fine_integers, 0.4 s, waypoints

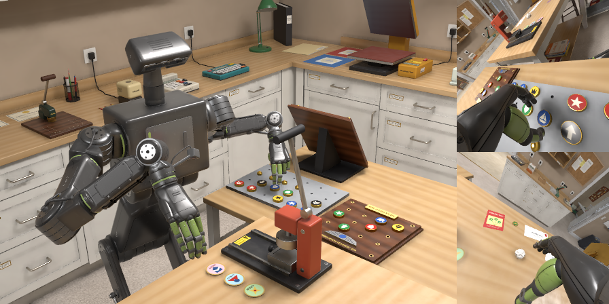R 504 -204 1115, 0 0 -100, 100 0 0, 96, tips 15 -12 123, 21 106 124, 4 106 125, -13 107 122, -28 104 102. L 8 498 865, 0 0 -100, -86 51 0, 51, tips 15 -14 124, 24 -80 126, 6 -80 126, -10 -40 66, -21 -39 59. Base. Camera 1467 -764 1822, -75 53 -40, 59 80 -4
50374,-20383,111473,-22210,-22213,18,9600,1496,-1207,12305,2111,10567,12423,396,10634,12532,-1254,10670,12162,-2814,10436,10222,775,49803,86469,-15522,27310,-30,5128,1481,-1364,12439,2404,-7954,12573,608,-8030,12578,-972,-4031,6587,-2133,-3890,5916,0,0,0

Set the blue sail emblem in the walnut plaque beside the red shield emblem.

50370,-20390,111472,-22211,-22214,15,9600,1492,-1200,12307,2112,10562,12425,393,10631,12533,-1256,10666,12164,-2816,10434,10224,1027,49693,82578,-15525,27308,-23,5103,1486,-1372,12440,2405,-7936,12572,604,-8014,12574,-976,-4022,6587,-2065,-3907,5835,-2,3,0
